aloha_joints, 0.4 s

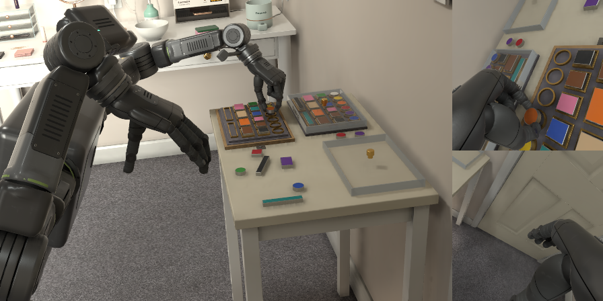R joints 164 76 -78 119 -72 111 -133, 368 -328 263, 0 0 -100, 100 0 0, 96, tips 15 -12 123, 21 106 124, 4 106 125, -13 107 122, -28 104 102. L joints 116 75 -82 89 105 -67 -22, 589 404 45, 1 -1 -100, -81 58 -2, 11, tips 15 -29 124, 15 -65 125, 7 -44 63, -10 -43 56, -22 -42 51. Torso joints 73. Base. Camera 478 -1168 684, -1 90 -44, 100 -2 -8
[2.023, 1.301, -1.431, 1.548, 1.835, -1.171, -0.392, 0.11, 0.015, -0.029, 0.124, 0.015, -0.065, 0.125, 0.007, -0.044, 0.063, -0.010, -0.043, 0.056, -0.022, -0.042, 0.051, 2.862, 1.318, -1.364, 2.075, -1.263, 1.946, -2.317, 1.00, 0.015, -0.012, 0.123, 0.021, 0.106, 0.124, 0.004, 0.106, 0.125, -0.013, 0.107, 0.122, -0.028, 0.104, 0.102, 0.073, 0.000, 0.000, 0.000]

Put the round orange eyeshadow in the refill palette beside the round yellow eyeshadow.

[2.006, 1.315, -1.434, 1.570, 1.825, -1.142, -0.383, 0.00, 0.016, -0.038, 0.122, 0.016, -0.058, 0.124, 0.007, -0.045, 0.063, -0.010, -0.043, 0.055, -0.021, -0.041, 0.052, 2.862, 1.318, -1.364, 2.075, -1.264, 1.946, -2.317, 1.00, 0.015, -0.012, 0.123, 0.021, 0.106, 0.124, 0.004, 0.106, 0.125, -0.013, 0.107, 0.122, -0.028, 0.104, 0.102, 0.073, 0.000, 0.000, 0.000]
